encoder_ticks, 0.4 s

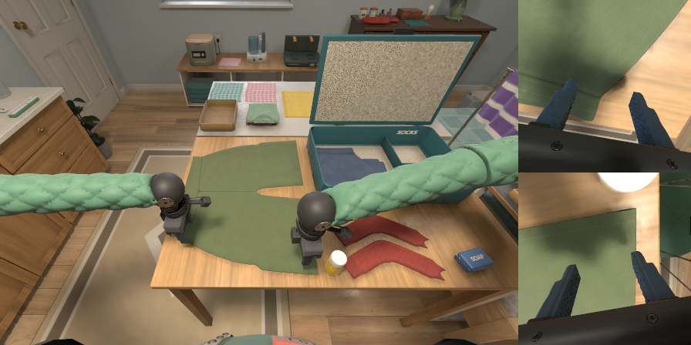R joints 79 46 -115 141 -120 76 7, 393 -130 869, 0 0 -100, -100 -5 0, 60. L joints 68 61 -100 135 62 -78 -13, 465 233 857, 0 0 -100, -100 1 0, 60. Torso joints 747. Base. Head 0 48. Camera 113 2 1510, 68 0 -74, 0 -100 0
2950,2572,740,3650,683,2914,2132,60,2825,2742,910,3580,2753,1165,1899,60,747,0,0,2048,2047,2593

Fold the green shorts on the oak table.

2908,2571,711,3659,611,2910,2196,55,2807,2735,902,3569,2729,1178,1903,55,747,0,0,2048,2048,2593
